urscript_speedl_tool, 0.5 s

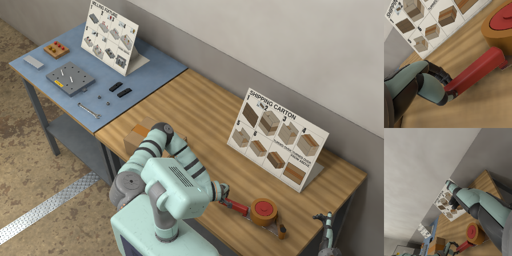R 326 1315 798, -67 -25 70, 64 30 71, 0, tips 54 81 67, 19 68 88, 4 70 93. L 53 1594 1074, 0 100 -1, -40 -1 -91, 16, tips 13 -27 103, 18 -55 104, 4 -57 105. Base. Camera 1643, -4 73 68, 100 5 0

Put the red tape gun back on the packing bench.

speedl(in_tool([0.000, 0.000, 0.000, 0.00, 0.00, 0.00]), a=5) # right
rq_move(255) # right
set_thumb([0.000, 0.000, 0.000]) # right
set_index([0.000, 0.000, 0.000]) # right
set_middle([0.000, 0.000, 0.000]) # right
speedl(in_tool([-0.003, 0.001, 0.024, 0.00, 0.00, 0.00]), a=5) # left
rq_move(252) # left
set_thumb([0.000, -0.002, -0.003]) # left
set_index([0.000, 0.000, 0.000]) # left
set_middle([0.000, 0.000, 0.000]) # left
set_base([0.000, 0.000, 0.000])
